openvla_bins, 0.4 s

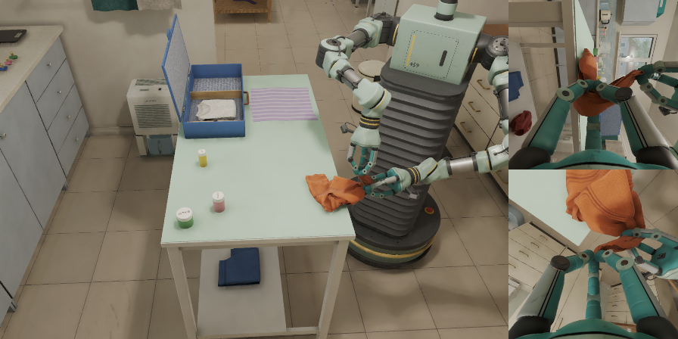R 339 4 1315, -10 92 38, 98 3 18, 0, tips 0 -7 147, 6 7 147, -6 5 147. L 392 66 1395, -95 26 -18, 9 -32 -94, 0, tips 0 6 148, 5 -2 148, -5 -2 149. Base. Camera 1855, -1 -75 -66

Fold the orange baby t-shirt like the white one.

123 128 127 128 128 128 82 128 128 128 128 128 128 128 128 128 130 128 128 128 128 128 100 128 128 128 128 128 128 128 128 128 128 128 128
